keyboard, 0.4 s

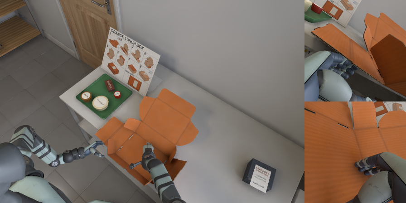R -33 1153 446, -1 100 4, -3 -4 100, 81, tips 13 -11 103, 18 88 105, 4 88 105, -11 90 103. L -265 1171 482, 95 11 -30, -30 -2 -95, 60, tips 13 -3 105, 17 -75 105, 4 -76 105, -10 -76 102. Base. Camera 1166, 0 82 57, 100 0 0

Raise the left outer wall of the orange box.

R> x10 thumb 0 -2 -1 middle 0 1 0 L> d15 r49 w1 k8 e8 j11
